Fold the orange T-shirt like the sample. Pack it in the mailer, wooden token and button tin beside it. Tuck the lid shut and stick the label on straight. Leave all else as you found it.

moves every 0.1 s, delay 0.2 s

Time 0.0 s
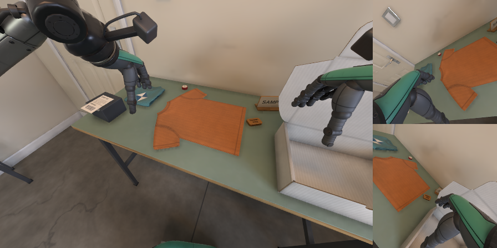C545 R566550303499600500511500599096t515488623i521606624m504606625r487607622l472604602e625544235 L467550330500600501489501401096t515512623i521394624m504394625r488393622l472396602e391538278 E507533

hold
B502504495
B506516482
B511531465
B517544449
R494499502 B521552440
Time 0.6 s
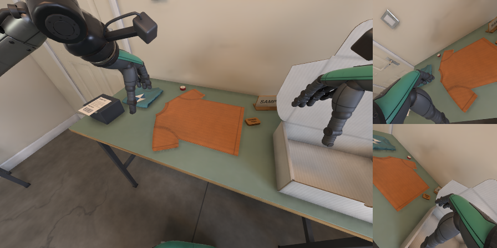C545 R566550303499600501511500599096t515488623i521606624m504606625r487607622l472604602e625544237 L467550330500600501489501401096t515512623i521394624m504394625r488393622l472396602e391538276 E507533

L497501502 B523554437
B521551440
B518543448
B512531462
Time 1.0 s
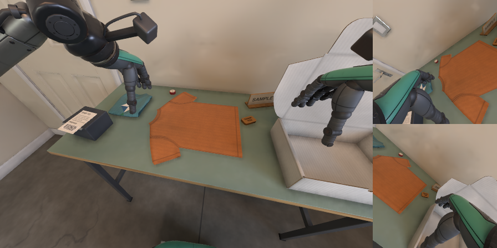C546 R566550303499600500511500599096t515488623i521606624m504606625r487607622l472604602e628544236 L467550329500600501489501401096t515512623i521394624m504394625r488393622l472396602e393538275 E507533

B506516480
hold
hold
hold
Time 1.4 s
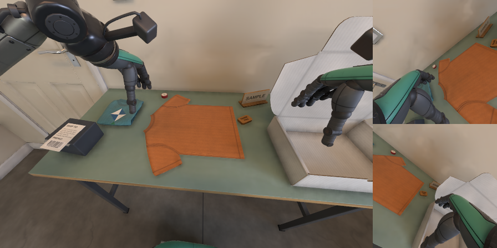C546 R566550303499600500511500599096t515488623i521606624m504606625r487607622l472604602e625544235 L467550330500600501489501401096t515512623i521394624m504394625r488393622l472396602e391538278 E507533

hold
hold
R494503502t500504501i500497501m500496500r500496500l500497502 L501504497500499500500t500497501i500503501m500504500r500504500l500503502 B500500500
R492507503t500509501i500491501m500491500r500491500l500493504 L505507492t500491501i500509501m500509500r500510500l500507504
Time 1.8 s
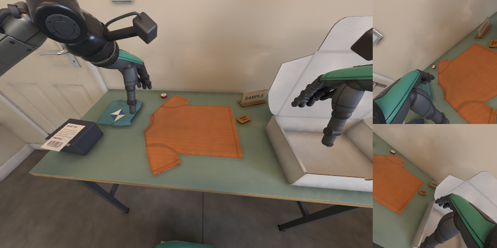C546 R566550303499600500511500599096t515488623i521606624m504606625r487607622l472604602e625544235 L467550330500600501489501401096t515512623i521394624m504394625r488393622l472396602e391538278 E507533

R490510504t500511501i500489501m500488500r500488500l500491504 L506510489500498500500t500488501i500511501m500512500r500512500l500509505
R488511504t500513500i500488500m500488500r500488500l501491504 L506511489500497500500t500488500i500512500m500512500r500512500l501509504
R486511505t500512500i500489500m500488500r500488500l501492503 L505512490500497500500t500489500i500511500m500512500r500512500l501510504
R486512506t500512500i500489500m500488500r500488500l500491502 L506513489500498500500t500488500i500511500m500512500r500512500l500509502
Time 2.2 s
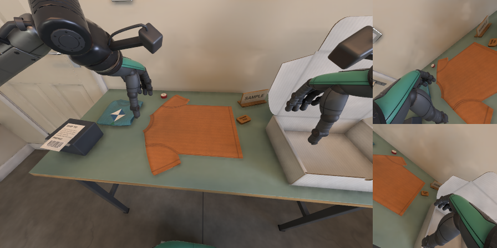C545 R562554304499600500511500599079t515500624i521594626m504594625r488594622l472595607e623547240 L469554326500600501492501400079t515500624i521406626m504406625r488406622l472405607e391539278 E507533

R487514506t500513500i500489500m500488500r500488500l500488501 L506514489500498500500t500486500i500512500m500512500r500512500l500511501
R487515505t500513500i500489500m500488500r500488500l500486501 L506515489499497500500t500499500i500502500m500503500r500505500l500505500
R487515505t500511500i500488500m500488500r500489500l500489500 L506516489499497500500t500491500i500504500m500502500r500504500l500505500
R487516505t500502500i500498500m500499500r500495500l500495500 L506516489500497500500t499500500m500502500r500502500l500502500
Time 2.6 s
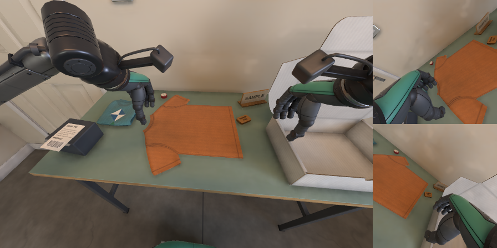C545 R556559307499600500511500599049t515515624i521580626m504579625r488579622l472581609e621550244 L471560322500600501496501400053t515487624i521419626m504419625r488419622l473417609e392541279 E507533

R487517505t501513498i500492499m500496499r500496500l500497500 L506517489500497500500t500497500i500505500m500505500r500504500l500504500
R487517505500500499500t500501500i500498500m500498500 L506517489500496500500t500499500i500501500m500501500
R488518506t500506499i500495499m500496499 L505518490500496500500t501485498i500507499m500503499
R489518506t501514496i500490498m500494499 L505519491500497500500t500499500i500502500m500502500
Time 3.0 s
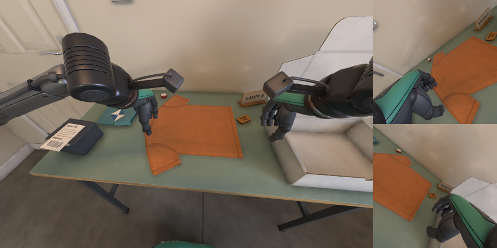C545 R550567309500600500511500599032t515525624i521571625m504572625r488572622l472574609e618554248 L474568317500600501502501400048t515484625i521422626m504421625r488423622l473421609e393544280 E507533

R489519505t500498500i500501500m500499500 L504519492500497500500t500495500i500505500m500503500
R490519505i500503501 L504519492499497500500t500506500i500498500m500501500
R491519505 L503518492500496500500t500503500
R492518505500499500500 L503519493500496500500e502505501
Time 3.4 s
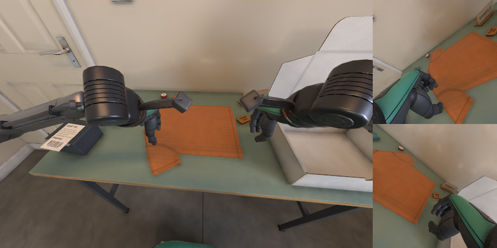C545 R547574311500600500511500599028t516527623i521569625m504570625r488572622l472574609e615559251 L476575314500600500506500400039t515479624i521426625m504424625r488423622l473421609e394547280 E507533

R493519504 L503519495500497500500
R494519504 L503518496500497500500
R494518504 L502518496500497500500
R495518504 L501517496500498500500
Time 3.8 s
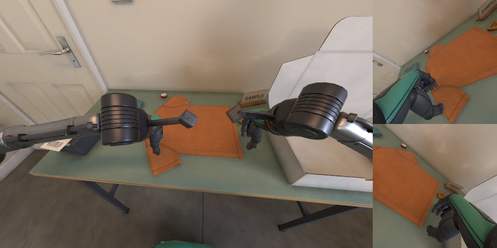C545 R543583314500600500510500600033t515523624i521571625m504571625r488572622l472574609e613562251 L477584312500600500511500401044t515482624i521424625m504424625r488423622l473421609e396550280 E507533

R496518503 L501517497500498500500
R496518503 L501516497500498500500
R496517503 L500516498
R497516502e499502499 L500515498500499500500
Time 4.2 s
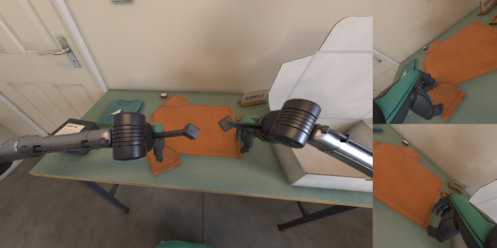C545 R542590315500600500510500599033t515523624i521571625m504571625r488572622l472574609e612565250 L477590310500600500514500401044t515482624i521423625m504424625r488423622l473421609e396554280 E507533

R498514502 L500514499500498500500
R499513502 L501512499
R499508501 L500508499
hold
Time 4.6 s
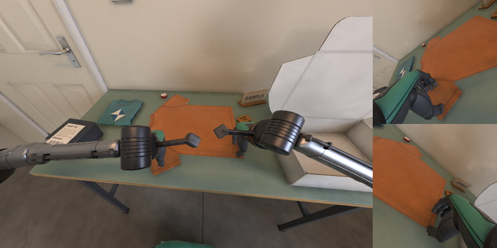C545 R541596316500600500510500599033t515523624i521571625m504571625r488572622l472574609e612566250 L478596310500600500516500401044t515482624i521423625m504424625r488423622l473421609e397556279 E507533

hold
L500499500
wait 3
L500499500
hold
hold
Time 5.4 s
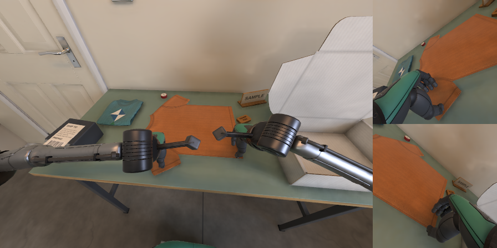C545 R540597316500600500510500599033t515523624i521571625m504571625r488572622l472574609e611567250 L477597310500600500516500401044t515482624i521423625m504424625r488423622l473421609e396556279 E507533

hold
L500502501
L500505501
L499508501
L499509501
L499508502
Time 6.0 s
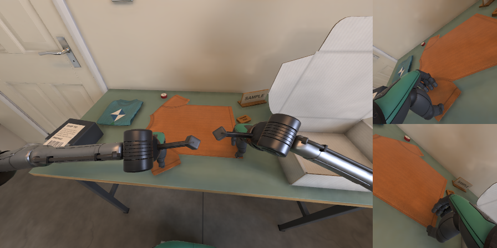C545 R540597316500600500510500599033t515523624i521571625m504571625r488572622l472574609e611567250 L477598310500600500516500401044t515482624i521423625m504424625r488423622l473421609e396557278 E507533

L500506502
L500504501
hold
hold
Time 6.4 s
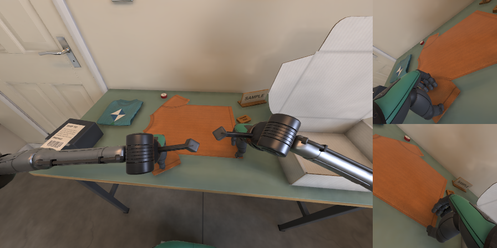C545 R540597316500600500510500599033t515523624i521571625m504571625r488572622l472574609e611567250 L477601311500600500516500401044t515482624i521424625m504424625r488423622l473421609e396558278 E507533

hold
hold
L500501500
L500502500
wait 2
L499502501t500495500i500504500m500504500r500505500l500505500
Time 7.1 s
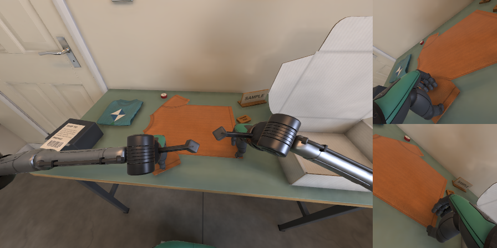C545 R540597316500600500510500599033t515523624i521571625m504571625r488572622l472574609e611567250 L477602311500600500516500401044t515483624i521424625m504424625r488423622l473421609e396558278 E507533

R500500500 L499502502
L499502503i500504500r500505500l500505500
L500502503t500496500i500504500m500504500r500505500l500505500
L499502503t500496500i500504500r500505500l500505500
L499502503t500496500i500504501m500504501r500505500l500505500
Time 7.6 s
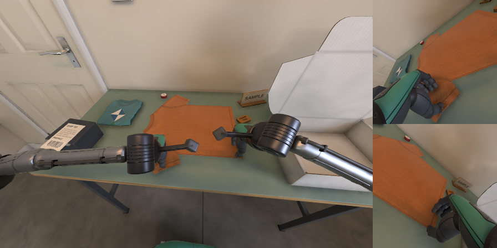C545 R540597316500600500510500599033t515523624i521571625m504571625r488572622l472574609e611567250 L477602312500600501516501401036t515479624i521428625m504428625r488429622l472426609e396558278 E507533

L499502503t500496500m500503501r500505500l500505500
L499502503t500496500i500504500m500504501r500505500l500505500
L499502503t500495500i500506500m500505500r500505500l500505500
L499502503t500495500m500505500r500505500l500505500
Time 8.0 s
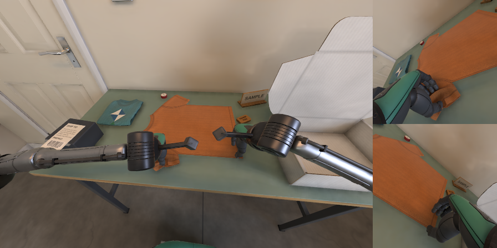C545 R540597316500600500510500599033t515523624i521571625m504571625r488572622l472574609e611567250 L477602314500600501516500401027t515475624i521433626m504433625r488435622l472433609e396558278 E507533

L499502503t500495500i500505500m500505500r500505500l500505500
L500502503t500495500i500506500m500505500r500505500l500505500
L500502503t500495500i500505500m500505500r500505500l500505500
L499502503t500495500i500505500m500505500r500505500l500505500
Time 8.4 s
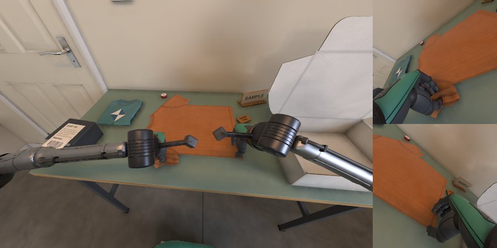C545 R540597316500600500510500599033t515523624i521571625m504571625r488572622l472574609e611567250 L477602315500600500516500401014t515469625i521440625m504440625r488442622l472440609e396558278 E507533

Lt500495500i500506500m500505500r500505500l500506500
Lt500494500i500506500m500505500r500505500l500506500
Lt500493500i500506500m500505500r500506500l501506500
Lt500493500i500507499m500505500r500505500
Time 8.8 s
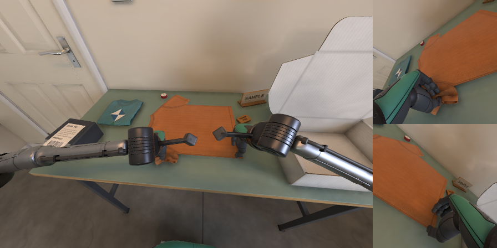C545 R540597316500600500510500599033t515523624i521571625m504571625r488572622l472574609e611567250 L476601316500600500516500401005t515465625i521446626m504445625r488448622l472447609e396557278 E507533

Lt500491499m500505500
Lt500496498m500506499
Lt501481494i499509497m500504498
Lt503468486i498516493m501507495
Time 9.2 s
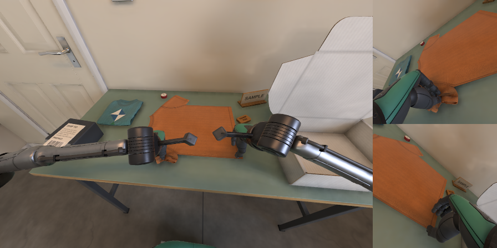C545 R540597316500600500510500599033t515523624i521571625m504571625r488572622l472574609e611567250 L476601316500600500516500401000t515464626i521449626m504449626r488453622l473451609e396557278 E507533

Lt505458479i497521490m501509494
hold
hold
L501500500499500500500
L501497501e500495503
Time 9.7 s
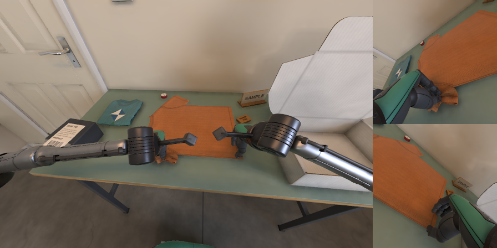C545 R540597316500600500510500599033t515523624i521571625m504571625r488572622l472574609e611567250 L476601316500600500516500401000t516462626i522450626m505449625r488453622l473451609e396557278 E507533

L501493503498500500500
L500490504498500500500
L500489504498500500500m500510495
L500489506497500500500
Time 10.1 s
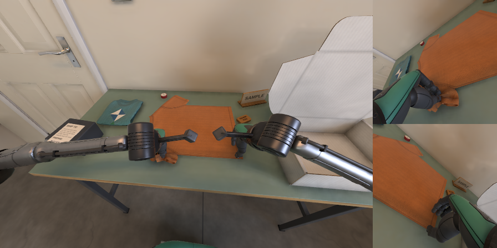C546 R540597316500600500510500599033t515523624i521571625m504571625r488572622l472574609e611567250 L477599317500600498516498401000t516462626i522449626m505449625r488453622l473451609e396556279 E507533

L501489507496501501500
L501490508496501501500
L501490509496501500500
L501491509496500500500
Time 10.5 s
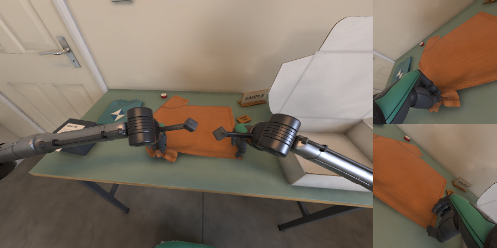C546 R540597316500600500510500599033t515523624i521571625m504571625r488572622l472574609e611567250 L477595319499600493515493401000t516462625i522449626m503451625r488453622l473451609e397554281 E507533

L501492509496500500500
L501494508497501500500
L501496506498501500500
hold
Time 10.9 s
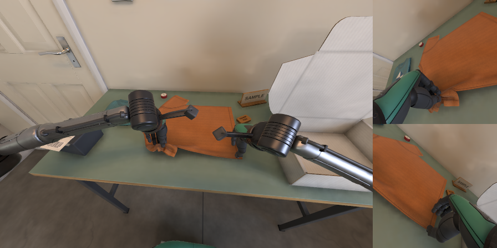C546 R540597316500600500510500599033t515523624i521571625m504571625r488572622l472574609e611567250 L477591323499599487514487402000t516462625i522449626m503451625r488453622l473451609e399553283 E507533

L500499500
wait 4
L499501499
hold
hold
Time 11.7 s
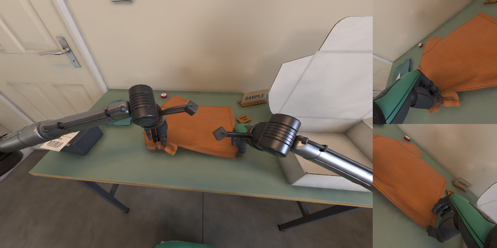C546 R540597316500600500510500599033t515523624i521571625m504571625r488572622l472574609e611567250 L477591323499599487514487402000t516462625i522449626m503451625r488453622l473451609e399552283 E507533

hold
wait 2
L501497503498501500500
L502495507497501500500
L502494511496501500500
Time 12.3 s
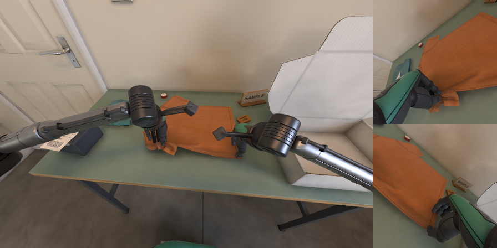C545 R540597316500600500510500599033t515523624i521571625m504571625r488572622l472574609e611567250 L477591324499599485513485402000t516462625i522449626m503451625r488453622l473451609e399552283 E507533

L502494512495502501500
L502494513495502501500
L502495513495502500500
L502497513495503499500
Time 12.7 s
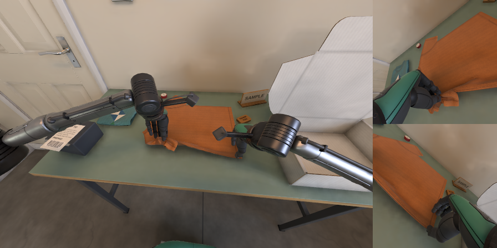C546 R540597316500600500510500599033t515523624i521571625m504571625r488572622l472574609e611567250 L478589328498598479512479403000t516462625i522449626m503451625r488453622l473451609e402551286 E507533

L502498513495503499500
L502499514495502500500
L502500514495502500500
L502501514495502500500
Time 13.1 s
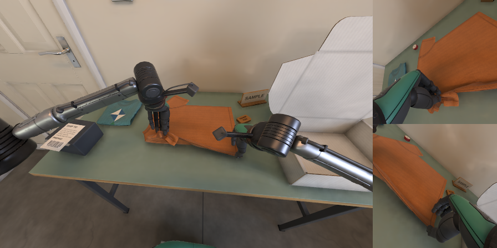C545 R540597316500600500510500599033t515523624i521571625m504571625r488572622l472574609e611567250 L479588333498596471508472404000t516462625i522449626m503451625r488453622l473451609e406551288 E507533

L502502512495502500500t504460480
L502502511496502500500
L502502510497502500500e507496505
L501501506498501500500
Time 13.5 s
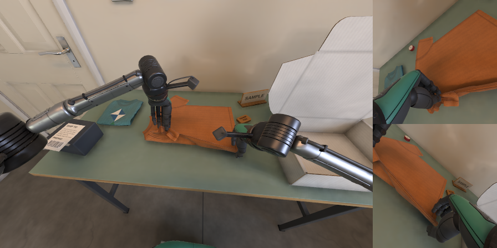C546 R540597316500600500510500599033t515523624i521571625m504571625r488572622l472574609e611567250 L480589338497593465505465407000t516461626i522449626m503451625r488453622l473451609e409551291 E507533

L500500502
hold
hold
hold
hold
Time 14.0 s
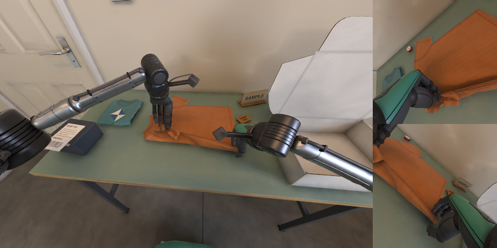C545 R540597316500600500510500599033t515523624i521571625m504571625r488572622l472574609e611567250 L480589340496593463504463407000t516461626i522449626m503451625r488453622l473451609e410550291 E507533

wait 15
R499503502 Li496523489
R497506504
R497509504
R499508503
R500505501
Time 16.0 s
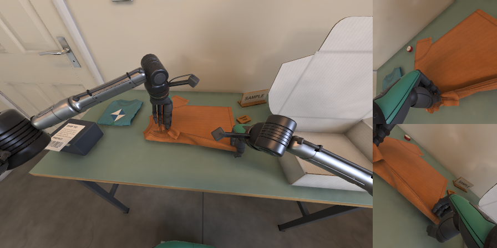C545 R540599317500600500510500599033t515523624i521571625m504571625r488572622l472574609e610568250 L480589340496593463504463407000t515461626i522449626m503451625r488453622l473451609e410550291 E507533

hold
hold
hold
hold
hold
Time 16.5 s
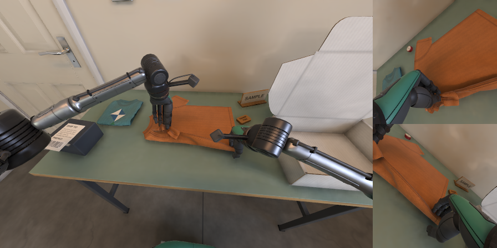C545 R540600318500600500510500599033t515523624i521571625m504571625r488572622l472574609e610568250 L480589340496593463504463407000t515461626i522449626m503451625r488453622l473451609e410550291 E507533

R501500501t500502501i500497500m500498501r500497500l500497500
R501500502t500504501i500495500m500496501r500495500l500495500
R500500503t500504500i500494500m500495500r500495500
Rt500505500i500494500m500494500r500495500l500495500
R500499502t500505500i500494500m500494500r500495500l500495500
R500499502i500494500m500494500r500495500l500495500
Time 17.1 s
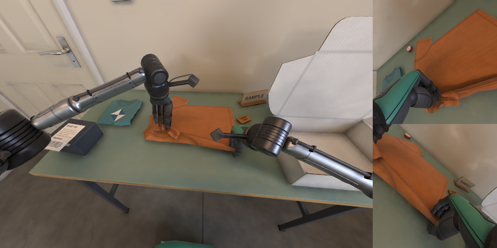C545 R540600319500600500510500599024t515527624i521565626m504566626r488566622l472569609e610568250 L480589340496593463504463407000t515461626i522449626m503451625r488453622l473451609e410550291 E507533

R500500503t500505500i500494500m500494500r500495500l500494500
R500500503t500505500i500494500m500494500r500495500l500494500
Rt500505500i500494500m500494500r500495500l500494500
R500499502t499505500i500494500m500494500r500495500l500494500
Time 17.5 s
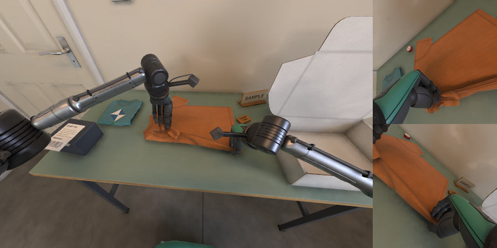C545 R540600320500600500510500599010t516533625i521558626m504558626r488560622l472562609e610568251 L480589340496593463504463407000t515461626i522449626m503451625r488453622l473451609e410550291 E507533

Rt499505499i500493499m500494499r500494500l500494500
Rt500506500i500493499m500494500r500494500l501494500
R500500500t500505500i500494499m500494500r500494500l501494500
Rt500506500r500494500l501495500
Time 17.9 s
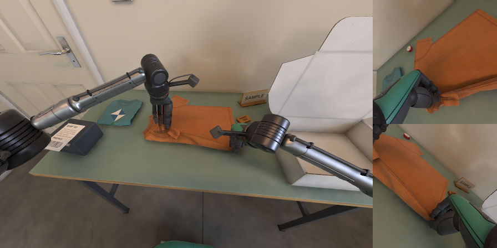C545 R540600320500600500510500599000t515537625i521551626m504551626r488553622l472554610e610568251 L480589340496593463504463407000t515461626i522449626m503451625r488453622l473451609e410550291 E507533

Rt500507499i500497499m500498499
Rt501518494i499491497m501494497
Rt503531486i498484493m501490494
Rt505540479i497479490m501488493
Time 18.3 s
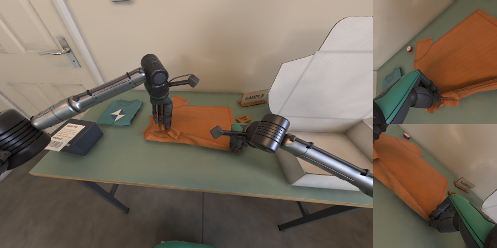C545 R540600320500600500510500599000t515538626i521550625m504549626r488547622l473549610e610568251 L480589340496593463504463407000t515461626i522449626m503451625r488453622l473451609e410550291 E507533

hold
Ri499479490
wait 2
R501496502498500500500 L500500502499500500500
R501493504496500500500 L501501503
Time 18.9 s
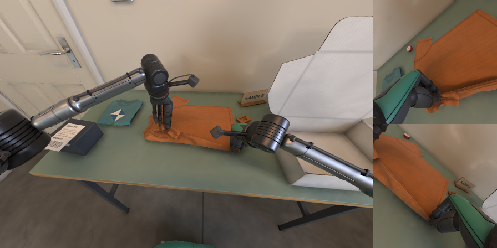C545 R540600320500600500510500599000t515538625i521550625m505549626r488547622l473549610e610568251 L480589340496593463504463407000t515461626i522449626m503451625r488453622l473451609e410550291 E507533

R501491507495500500500 L501501504499500500500
R501491508495500500500 L501502505498501500500
R501491509495500501500 L501502505
R501493509494500501500 L501502506498500500500
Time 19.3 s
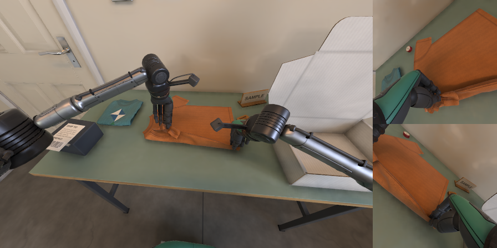C545 R540597323500600494510506599000t515538625i521550626m505549626r488547622l473549610e608567254 L480590341496592461504461408000t515461626i522449626m503451625r488453622l473451609e412550292 E507533

R501494511493501501500 L501502506
R501495513493500501500 L501503506498501500500
R501495515493500501500 L501503505
R502496514493500501500 L501503505498501500500
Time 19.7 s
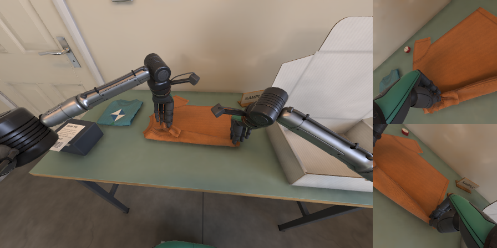C545 R541595327498599484510516598000t515538625i521550626m505549626r488547622l473549610e605566259 L481591344496591459503459409000t515461626i522449626m503451625r488453622l473451609e414550293 E507533

R501498514493500501500 L502503505
R502500514494500500500 L501503505498500500500
R501501513495500500500 L501503505
R501503512496500500500 L501503505499500499500
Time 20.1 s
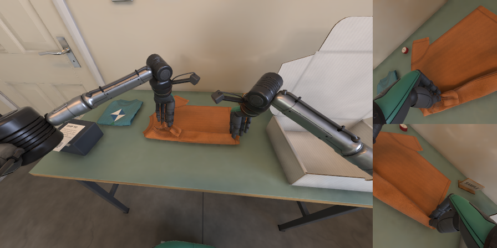C545 R541594333498596473510527596000t515539625i521550626m505549626r488547622l473549610e600565265 L481592346495590456503456410000t515461626i522449626m503451625r488453622l473451609e416551294 E507533

R501504511496500501500 L501504504499501499500
R501504510497500501500 L501504504498501500500
R502505509497500500500 L501503503
R501505508497500500500 L501502503499500500500
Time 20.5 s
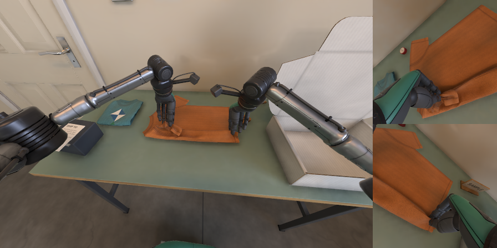C545 R542595337497595469509532594000t515539625i521550626m505549626r488547622l473549610e597565268 L481594348496589454501454411000t515461626i522449626m503451625r488453622l473451609e418551295 E507533

R501503505
hold
hold
hold
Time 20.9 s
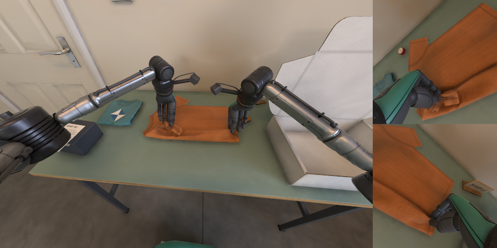C546 R542597339497594466509534593000t515539625i521550626m505549626r488547622l473549610e595564269 L482594349496588453501453412000t515461626i522449626m503451625r488453622l473451609e419551295 E507533

hold
R500501501 L500502502499500500500
R500502503499500500500 L500504505498501500500
R500503505 L501505507497501500500
R500504506499500500500 L501505507497500500500
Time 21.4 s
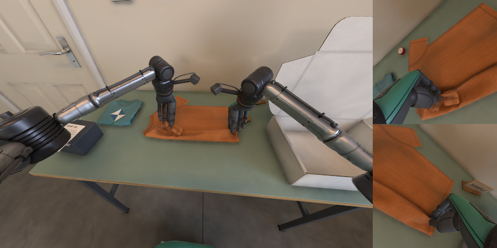C545 R542597340497594466509534593000t515539625i521550626m505549626r488547622l473549610e595565270 L482595349495588453501453412000t515461626i522449626m503451625r488453622l473451609e420551296 E507533

R501504505499500500500 L502506507497500500500
R501504505498500500500 L501506507497501500500
R501503505 L501505507497501500500
R500503504 L501504506497500500500
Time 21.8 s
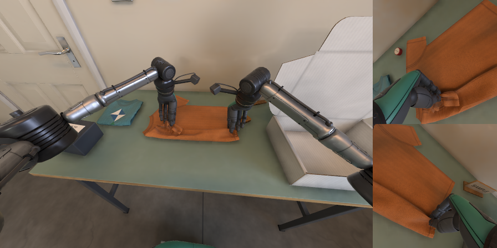C545 R542599342497593464509536593000t515539625i521550626m505549626r488547622l473549610e593564271 L482597352495586449501448414000t515461626i522449626m503451625r488453622l473451609e424552297 E507533

L501502504
hold
hold
R500500500
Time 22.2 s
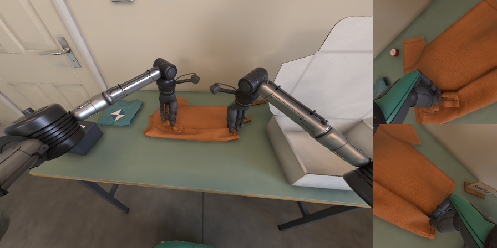C546 R542600343497593463509537592000t515539625i521550626m505549626r488547622l473549610e592564271 L482599354495584445500445416000t515461626i522449626m503451625r488453622l473451609e427551298 E507533

Rt505538481 Li497522489
Rt503527487i499488494m499496496r499505500l498505500 Lt503473488i498513494m501501498r499494501l498495501
R500499501t501504496i500505499m499511500r500513500l498511501 L500500501t500498497i499493500m500489500r499484501l497484501
Rt500487499i499515500m499518499r500521500l499518500 Lt500517500i499483500m500483501r499477500l499477500
